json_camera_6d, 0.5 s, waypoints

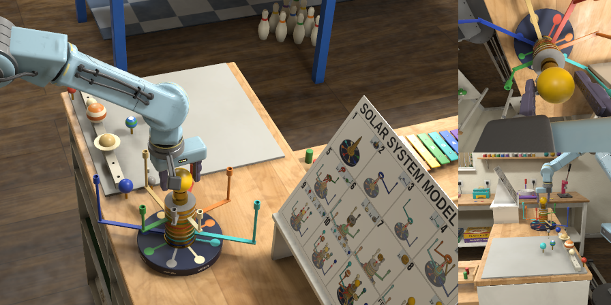R -124 61 1516, -4 76 65, 91 -25 34, 58. Base. Camera 1236, 4 -75 -66
{"arm": {"position": [-0.124, 0.061, 1.516], "rotation": [-0.423, -0.605, 0.675, 0.905, -0.248, 0.345], "gripper": 0.058}, "base": [0.000, 0.000, 0.000]}

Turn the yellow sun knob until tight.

{"arm": {"position": [-0.105, 0.070, 1.507], "rotation": [-0.966, -0.198, 0.166, 0.255, -0.628, 0.735], "gripper": 0.058}, "base": [0.000, 0.000, 0.000]}
